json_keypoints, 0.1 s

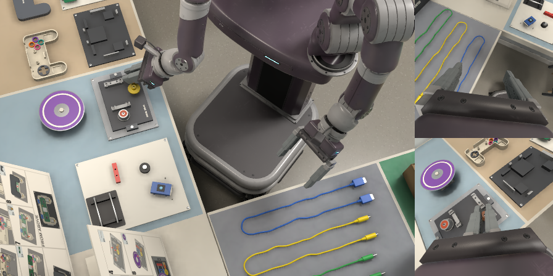R 380 -223 49, 32 -64 -70, -90 -44 -1, 12. L 342 285 105, 66 -14 -74, -28 -96 -7, 94. Base. Camera 938 395 1521, -34 -21 -92, -61 79 4
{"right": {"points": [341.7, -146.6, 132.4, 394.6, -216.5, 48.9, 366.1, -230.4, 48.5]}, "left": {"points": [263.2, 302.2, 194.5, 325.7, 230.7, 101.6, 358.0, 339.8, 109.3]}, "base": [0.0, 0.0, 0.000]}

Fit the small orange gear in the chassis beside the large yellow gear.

{"right": {"points": [341.3, -146.2, 131.9, 400.9, -212.8, 48.5, 358.9, -233.4, 48.0]}, "left": {"points": [263.4, 302.0, 194.5, 325.9, 230.5, 101.6, 358.2, 339.6, 109.4]}}
